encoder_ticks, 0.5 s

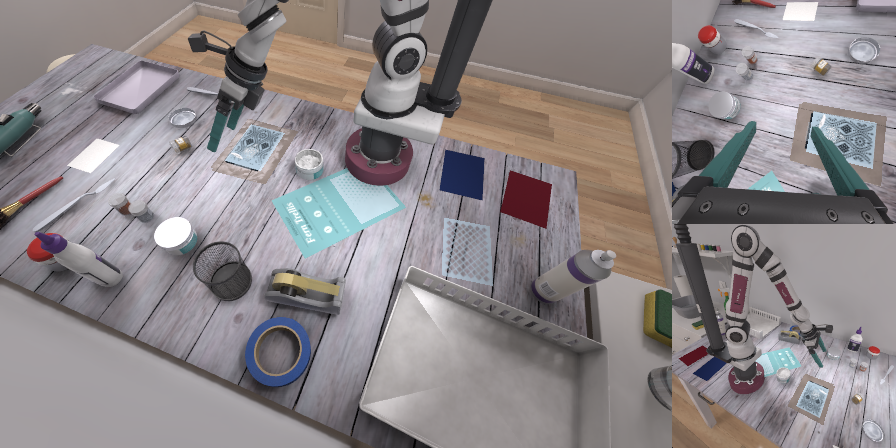R joints 58 7 143 -65 1 -89, 188 -301 146, 26 -43 -87, -97 -16 -20, 80. Camera 565 84 584, -50 -17 -85, -35 94 2
2704,2131,3671,1304,2057,1030,80

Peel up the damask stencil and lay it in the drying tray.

2732,2191,3670,1049,2247,1314,80
